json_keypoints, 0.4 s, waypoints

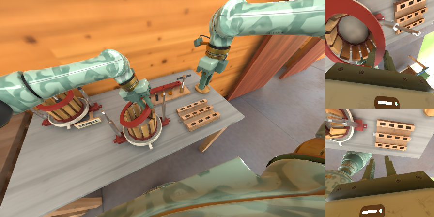R 418 -304 1101, 0 0 -100, 44 -90 0, 28. L 447 -61 1020, -16 -36 -92, -37 -84 40, 23. Base. Camera 131 -25 1391, 59 -20 -78, -32 -95 0
{"right": {"points": [417.7, -304.1, 1221.0, 407.3, -282.2, 1101.0, 428.3, -325.4, 1100.9]}, "left": {"points": [466.3, -17.6, 1130.6, 438.9, -78.7, 1028.8, 454.7, -42.9, 1011.9]}, "base": [0.0, 0.0, 0.000]}

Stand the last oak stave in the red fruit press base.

{"right": {"points": [417.1, -303.8, 1221.3, 406.8, -281.8, 1101.4, 427.7, -325.0, 1101.3]}, "left": {"points": [452.3, -46.3, 1118.6, 436.3, -81.3, 1004.5, 444.3, -63.3, 999.6]}}
